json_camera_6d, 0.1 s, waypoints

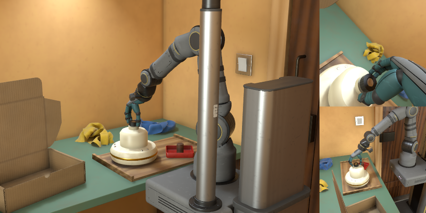R -100 59 1618, 0 97 24, -58 -19 79, 46, tips 13 10 105, 20 68 105, 5 69 106. Base. Camera 617, 0 -97 -25
{"arm": {"position": [-0.100, 0.059, 1.618], "rotation": [-0.817, 0.142, -0.558, -0.576, -0.193, 0.794], "gripper": 0.046, "thumb": [0.013, 0.010, 0.105], "index": [0.020, 0.068, 0.105], "middle": [0.005, 0.069, 0.106]}, "base": [0.000, 0.000, 0.000]}

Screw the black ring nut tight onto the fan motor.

{"arm": {"position": [-0.100, 0.059, 1.619], "rotation": [-0.700, 0.175, -0.692, -0.714, -0.165, 0.680], "gripper": 0.047, "thumb": [0.013, 0.009, 0.105], "index": [0.020, 0.069, 0.105], "middle": [0.005, 0.069, 0.105]}, "base": [0.000, 0.000, 0.000]}
